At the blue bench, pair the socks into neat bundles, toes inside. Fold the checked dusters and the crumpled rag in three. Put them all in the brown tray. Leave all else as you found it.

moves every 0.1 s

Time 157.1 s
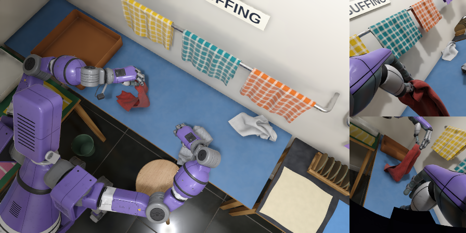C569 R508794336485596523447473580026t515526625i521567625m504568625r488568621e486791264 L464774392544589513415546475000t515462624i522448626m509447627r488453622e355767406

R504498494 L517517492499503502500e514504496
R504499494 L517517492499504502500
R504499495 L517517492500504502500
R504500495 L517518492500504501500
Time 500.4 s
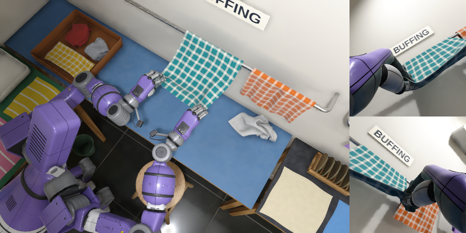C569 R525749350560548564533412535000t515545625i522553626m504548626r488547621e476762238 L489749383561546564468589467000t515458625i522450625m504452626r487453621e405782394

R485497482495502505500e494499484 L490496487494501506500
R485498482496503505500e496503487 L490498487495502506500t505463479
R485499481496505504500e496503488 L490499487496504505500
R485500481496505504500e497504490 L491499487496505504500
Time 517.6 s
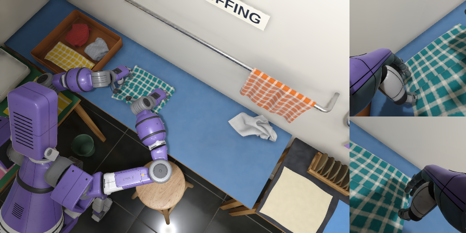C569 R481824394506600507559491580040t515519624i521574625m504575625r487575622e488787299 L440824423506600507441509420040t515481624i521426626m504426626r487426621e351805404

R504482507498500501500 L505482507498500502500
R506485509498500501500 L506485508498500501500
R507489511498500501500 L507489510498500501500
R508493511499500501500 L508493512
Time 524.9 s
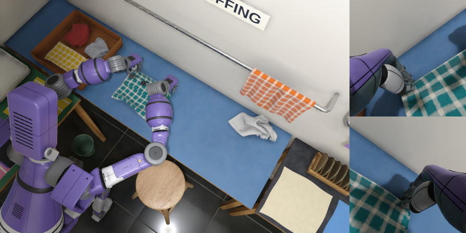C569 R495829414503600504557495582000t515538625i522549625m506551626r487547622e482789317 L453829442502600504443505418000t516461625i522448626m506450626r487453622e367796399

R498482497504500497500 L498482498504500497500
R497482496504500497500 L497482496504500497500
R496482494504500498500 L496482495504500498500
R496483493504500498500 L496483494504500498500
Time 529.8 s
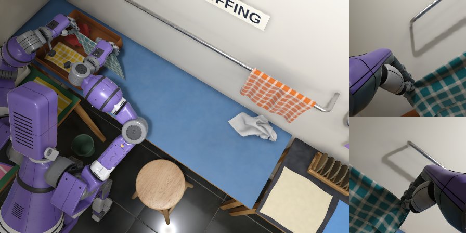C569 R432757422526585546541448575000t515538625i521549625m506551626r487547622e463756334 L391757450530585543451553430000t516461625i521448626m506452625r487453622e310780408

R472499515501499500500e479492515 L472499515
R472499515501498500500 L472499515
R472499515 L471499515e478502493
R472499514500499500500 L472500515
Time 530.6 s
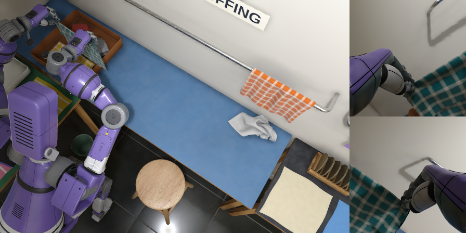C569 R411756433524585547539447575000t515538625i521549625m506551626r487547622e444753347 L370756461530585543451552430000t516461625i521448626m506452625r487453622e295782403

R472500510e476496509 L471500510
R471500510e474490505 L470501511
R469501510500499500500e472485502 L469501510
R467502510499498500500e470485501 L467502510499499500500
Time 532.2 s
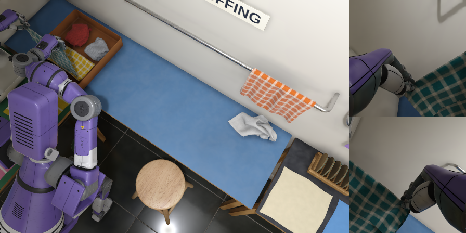C569 R373766433519589541537455581000t514538625i521549625m506551626r487547622e418749353 L332766462526589537449545427000t516461625i521448626m506452625r487453622e270785386

hold
hold
hold
L500500500
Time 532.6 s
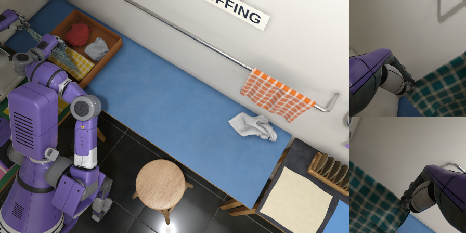C569 R373766433518589541537455581000t514538625i521549625m506551626r487547622e418749353 L332766462526589537449545427000t516461625i521448626m506452625r487453622e270785386

hold
hold
hold
hold
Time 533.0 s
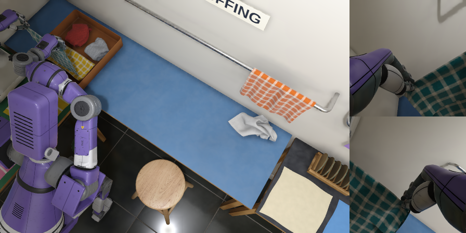C569 R373766433518589541537455581000t514538625i521549625m506551626r487547622e418749353 L332766462526589537449545427000t516461625i521448626m506452625r487453622e270785386

hold
hold
hold
hold
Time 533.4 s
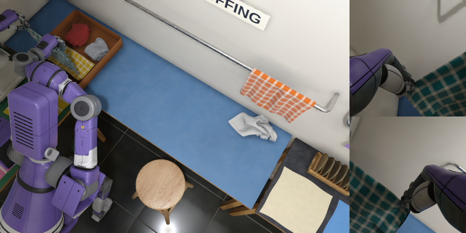C569 R373766433518589541537455581000t514538625i521549625m506551626r487547622e418749353 L332766462526589537449545427000t516461625i521448626m506452625r487453622e270785386

hold
hold
hold
hold
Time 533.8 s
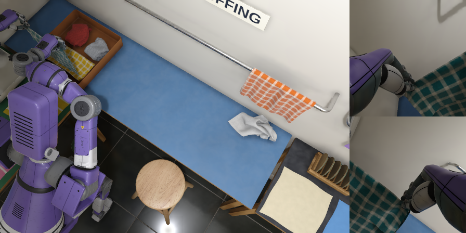C569 R373766433518589541537455581000t514538625i521549625m506551626r487547622e418749353 L332766462526589537449545427000t516461625i521448626m506452625r487453622e270785386

hold
hold
R499504499e501498499 L499504499
R499509498 L499508498
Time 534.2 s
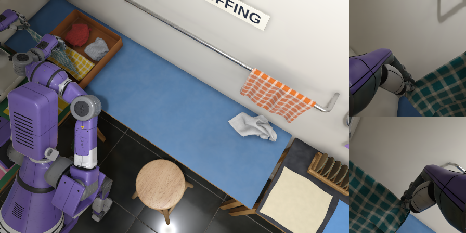C569 R373767433518589541537455581000t514538625i521549625m506551626r487547622e418749353 L332767462526589537449545427000t516461625i521448626m506452625r487453622e269785385

R499514498499500500500 L499513499499500501500
R501517500 L500517500
R503516504 L502516504
R505513508499500500500 L505514507
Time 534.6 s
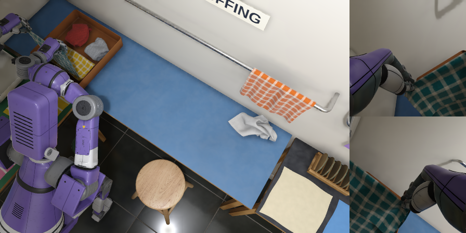C569 R373772433518590540537456582000t514538625i521549625m506551626r487547622e419751354 L331772461525590536449544426000t516461625i521448626m506452625r487453622e267785382

R508511512 L508511512499500501500
R510509514 L510510515
R511509514499500501500 L510509515
R510510513 L509510513
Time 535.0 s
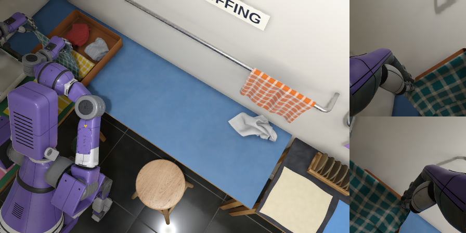C569 R376777438518590539537457582000t514538625i521549625m506551626r487547622e420755356 L335777466524590535448543426000t516461625i521448626m506452625r487453622e271787387

R508511513 L508511512500500500500e507503507
R508512512 L508512513499500501500e507501507
R508512512499499500500 L508512512e507501507
R508513511e502506502 L508512511e507504506
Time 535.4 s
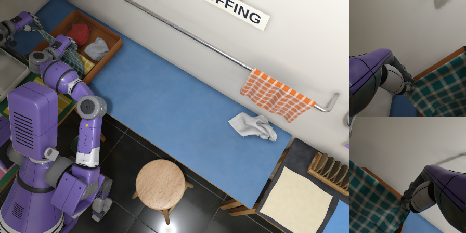C569 R380782444518591538537458583000t514538625i521549625m506551626r487547622e421758357 L339782472523591534448541425000t516461625i521448626m506452625r487453622e274788390

R508513511e501504502 L507513511
R507513511 L507513512
R508513511500500501500 L507514511
R508513511499500501500 L508513511499500500500
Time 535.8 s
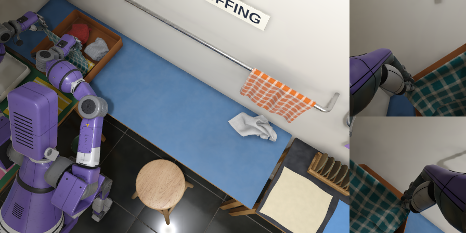C569 R382787448517591537537459583000t514538625i521549625m506551626r487547622e421761358 L342787476523591534448542425000t516461625i521448626m506452625r487453622e277790392

R508513511 L507513511
R507513511 L507513511499500501500
R507513511499500500500 L507513511
R508513511 L508513511
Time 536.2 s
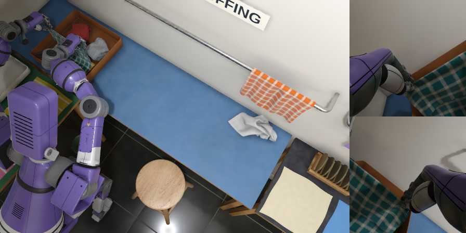C569 R386793453517592536538460584000t514538624i521549625m506551626r487547622e421765359 L345793481523592533448540425000t516461625i521448626m506452625r487453622e281792395

R508514511 L508514511499499501500
R507513510500500501500 L507514511
R506512509499500501500 L506512510
R506511508 L505511509
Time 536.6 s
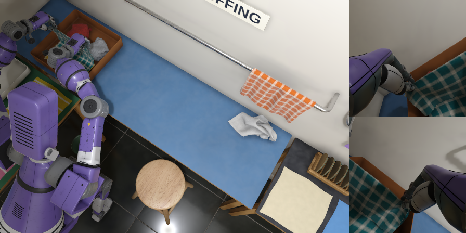C569 R389799457516592535538462584000t514538624i521549625m506551626r487547622e420769360 L348799485522592532448538424000t516461625i521448626m506452625r487453622e285794398

R505509507 L504509507500500501500
R504507505 L504507505
R503504503
R501501501 L500501501
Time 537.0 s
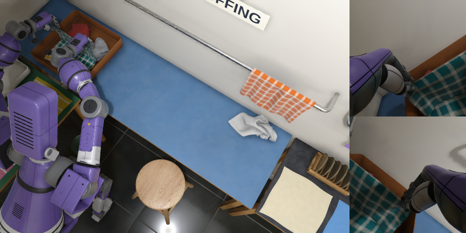C569 R391802459516593535538462584000t514538624i521549625m506551626r487547622e419771361 L350801488521593532447538424000t516461625i521448626m506452625r487453622e287795399

hold
hold
hold
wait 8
R500500499499500500500 L500500500499500500500
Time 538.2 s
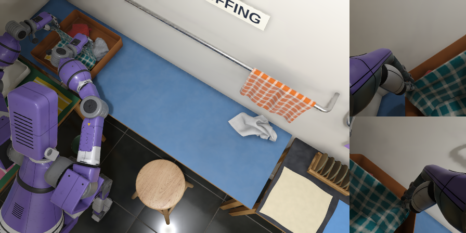C569 R391801460516592535538462584000t514538624i521549625m506551626r487547622e419771361 L350802488521592532448538424000t516461625i521448626m506452625r487453622e287795399

R498501497498500501500 L498501497
R496503494498500501500 L497503494498500501500
R494505491497500501500 L494506491496500502500
R493507489496500502500 L493508489495500502500
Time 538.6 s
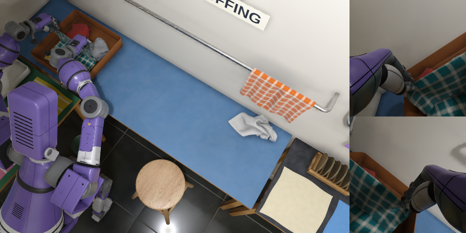C569 R389802458515593532539464585000t514538624i521549625m506551626r487547622e419771361 L349802486520593530447536423000t516461625i521448626m506452625r487453622e285795398

R493508488495500503500e502497500 L493508489495500502500
R493510488494500503500 L492509489495500503500
R493510489494501502500 L493509489495501503500
R493511489495501502500 L493511489495501503500
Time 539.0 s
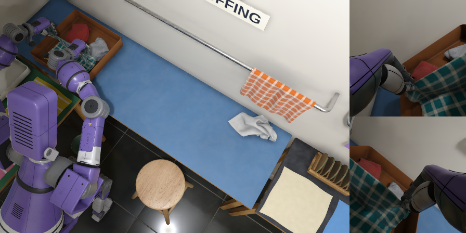C569 R386807452512596525541473587000t514538624i521549625m506551626r487547622e420771361 L345806480516596522446527421000t517461625i521448626m506452625r487453622e282794396

R492510490495501502500 L492511490496500503500
R493511490495501503500 L493511490496500503500
R493512490495501503500 L493512490495500503500
R494512490495502502500 L493512490495500503500
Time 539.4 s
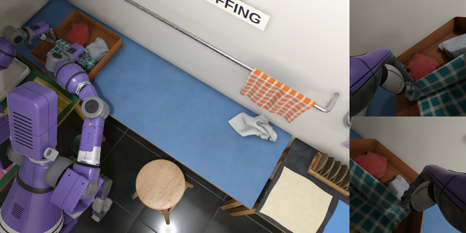C569 R383811448508598519542479588000t514538624i521549625m506551626r487547622e420773361 L342810477513598517445521419000t517461625i521448626m506452625r487453622e279794394

R494511490495502502500 L493512490496500503500
R493511490495501502500 L493511490496500503500
R493512490495501502500 L493511491495500503500
R493512491495502502500 L494512491495500503500
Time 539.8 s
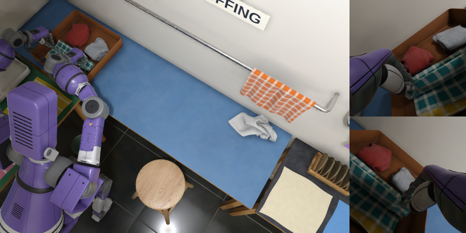C569 R380816443506599511545488588000t514538624i521549625m506551626r487547622e419775361 L339816472508599510444513418000t517461625i521448626m506452625r487453622e277794392

R493512491495502503500 L493513491495500503500
R493512491495501503500 L493513491496500503500
R494513491496501502500 L494512491496500503500
R494513491496501502500 L495513491496500503500
